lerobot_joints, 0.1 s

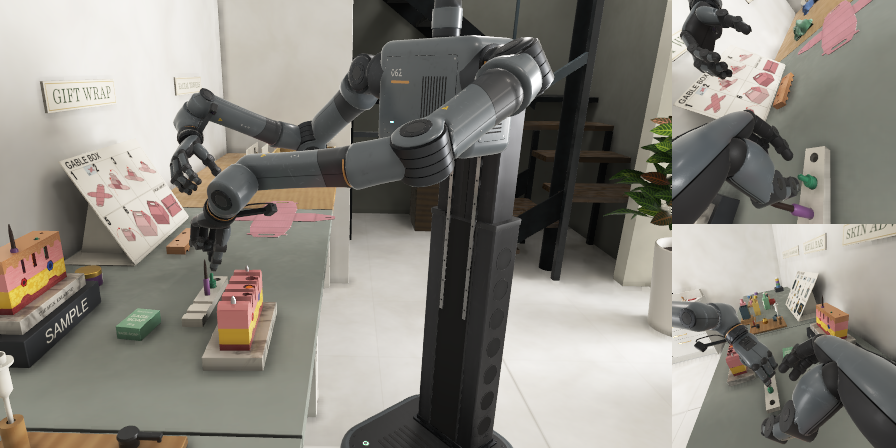R joints 5 47 14 101 98 -85 1, 502 -321 224, -28 66 -70, 92 39 0, 61, tips 17 8 124, 27 85 125, 6 85 125, -16 86 121. L joints 63 18 -72 72 87 -41 -43, 567 -161 82, 13 -13 -98, 7 99 -12, 11, tips 17 -27 124, 25 -65 124, 6 -44 75, -13 -40 66. Torso joints 771. Base. Camera 924 773 471, -57 -77 -30, -80 59 1
{"right_j1.pos": 5.5, "right_j2.pos": 46.8, "right_j3.pos": 14.3, "right_j4.pos": 100.8, "right_j5.pos": 98.0, "right_j6.pos": -85.1, "right_j7.pos": 1.4, "right_grip.pos": 63, "right_thumb_x.pos": 16.7, "right_thumb_y.pos": 7.8, "right_thumb_z.pos": 123.8, "right_index_x.pos": 27.0, "right_index_y.pos": 84.9, "right_index_z.pos": 124.8, "right_middle_x.pos": 5.6, "right_middle_y.pos": 85.3, "right_middle_z.pos": 124.5, "right_ring_x.pos": -16.1, "right_ring_y.pos": 85.7, "right_ring_z.pos": 121.0, "left_j1.pos": 62.6, "left_j2.pos": 17.5, "left_j3.pos": -71.5, "left_j4.pos": 71.9, "left_j5.pos": 87.1, "left_j6.pos": -40.7, "left_j7.pos": -42.6, "left_grip.pos": 11, "left_thumb_x.pos": 16.6, "left_thumb_y.pos": -27.0, "left_thumb_z.pos": 123.6, "left_index_x.pos": 25.2, "left_index_y.pos": -65.0, "left_index_z.pos": 124.5, "left_middle_x.pos": 5.6, "left_middle_y.pos": -43.5, "left_middle_z.pos": 74.6, "left_ring_x.pos": -13.1, "left_ring_y.pos": -40.1, "left_ring_z.pos": 66.4, "t1.pos": 771.4, "forward.pos": 0.0, "left.pos": 0.0, "turn_left.pos": 0.0}

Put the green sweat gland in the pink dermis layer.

{"right_j1.pos": 5.5, "right_j2.pos": 46.8, "right_j3.pos": 14.3, "right_j4.pos": 100.8, "right_j5.pos": 98.0, "right_j6.pos": -85.1, "right_j7.pos": 1.4, "right_grip.pos": 63, "right_thumb_x.pos": 16.6, "right_thumb_y.pos": 8.1, "right_thumb_z.pos": 123.8, "right_index_x.pos": 27.4, "right_index_y.pos": 85.1, "right_index_z.pos": 124.8, "right_middle_x.pos": 5.6, "right_middle_y.pos": 86.0, "right_middle_z.pos": 124.5, "right_ring_x.pos": -16.4, "right_ring_y.pos": 86.0, "right_ring_z.pos": 121.0, "left_j1.pos": 62.3, "left_j2.pos": 17.0, "left_j3.pos": -71.5, "left_j4.pos": 70.9, "left_j5.pos": 87.2, "left_j6.pos": -40.6, "left_j7.pos": -43.3, "left_grip.pos": 10, "left_thumb_x.pos": 16.5, "left_thumb_y.pos": -26.6, "left_thumb_z.pos": 123.5, "left_index_x.pos": 25.0, "left_index_y.pos": -64.5, "left_index_z.pos": 124.4, "left_middle_x.pos": 5.6, "left_middle_y.pos": -43.6, "left_middle_z.pos": 74.5, "left_ring_x.pos": -13.2, "left_ring_y.pos": -40.1, "left_ring_z.pos": 66.1, "t1.pos": 771.3, "forward.pos": 0.0, "left.pos": 0.0, "turn_left.pos": 0.0}
